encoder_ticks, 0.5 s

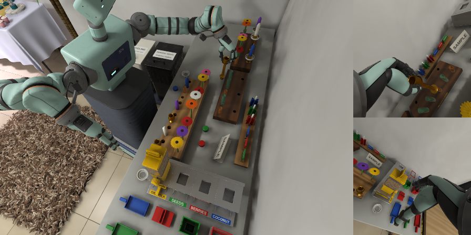R joints 44 126 -12 114 137 -75 51, 430 -366 393, -2 5 -100, 100 -2 -2, 81, tips 13 -10 103, 18 89 104, 3 90 105. L joints 69 56 -19 101 100 -124 80, 583 250 295, -1 0 -100, -100 5 1, 21, tips 13 -22 104, 18 -55 105, 3 -56 105. Torso joints 192. Base. Camera 793 -448 898, -34 43 -84, 85 53 -7
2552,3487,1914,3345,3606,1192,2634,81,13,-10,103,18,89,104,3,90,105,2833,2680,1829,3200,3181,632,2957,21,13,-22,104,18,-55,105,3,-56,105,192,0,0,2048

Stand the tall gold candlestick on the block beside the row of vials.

2556,3488,1911,3346,3608,1191,2633,81,13,-10,103,18,89,104,3,90,105,2815,2591,1818,2963,2902,811,2811,6,13,-37,100,18,-46,103,4,-51,103,192,0,0,2048
